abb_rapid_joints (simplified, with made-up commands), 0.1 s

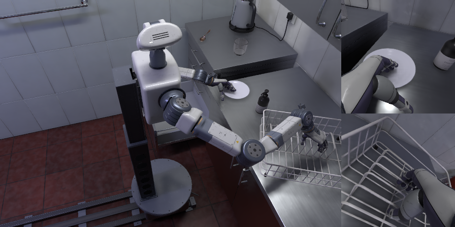R joints 65 43 -62 70 40 -70 56, 711 -380 976, 0 0 -100, 87 -49 0, 64, tips 15 12 124, 21 91 125, 4 92 125, -12 86 122, -28 88 109. L joints 7 40 -35 122 3 -53 98, 507 130 919, 34 -62 -71, -89 -45 -4, 96, tips 15 11 123, 21 -104 125, 4 -105 125, -12 -105 121, -28 -103 103. Torso joints 765. Base. Camera -142 -949 2077, 16 66 -74, 96 -28 -3
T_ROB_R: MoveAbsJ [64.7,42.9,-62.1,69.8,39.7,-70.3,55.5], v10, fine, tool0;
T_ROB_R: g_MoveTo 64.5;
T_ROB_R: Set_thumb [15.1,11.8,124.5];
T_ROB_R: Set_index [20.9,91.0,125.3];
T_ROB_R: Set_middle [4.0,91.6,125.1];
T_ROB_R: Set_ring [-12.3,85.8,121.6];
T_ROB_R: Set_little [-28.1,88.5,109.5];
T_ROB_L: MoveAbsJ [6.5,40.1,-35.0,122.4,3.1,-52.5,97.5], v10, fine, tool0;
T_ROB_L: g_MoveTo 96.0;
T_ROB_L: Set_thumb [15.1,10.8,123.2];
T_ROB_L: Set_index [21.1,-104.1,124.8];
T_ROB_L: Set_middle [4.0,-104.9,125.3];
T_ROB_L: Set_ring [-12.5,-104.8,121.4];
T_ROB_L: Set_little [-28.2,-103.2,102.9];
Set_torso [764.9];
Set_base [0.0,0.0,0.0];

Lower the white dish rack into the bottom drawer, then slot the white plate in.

T_ROB_R: MoveAbsJ [64.7,42.7,-62.1,69.4,39.5,-70.1,55.4], v20, fine, tool0;
T_ROB_R: g_MoveTo 48.6;
T_ROB_R: Set_thumb [19.1,56.3,111.0];
T_ROB_R: Set_index [20.0,64.2,123.8];
T_ROB_R: Set_middle [4.1,77.7,124.2];
T_ROB_R: Set_ring [-12.3,85.6,121.6];
T_ROB_R: Set_little [-27.9,87.9,109.4];
T_ROB_L: MoveAbsJ [-0.9,42.6,-33.9,128.2,0.2,-52.8,100.5], v300, fine, tool0;
T_ROB_L: Set_thumb [15.0,10.7,123.2];
T_ROB_L: Set_index [21.1,-104.3,124.3];
T_ROB_L: Set_middle [4.0,-104.2,125.3];
T_ROB_L: Set_ring [-18.1,-99.7,123.0];
T_ROB_L: Set_little [-28.1,-103.4,103.2];
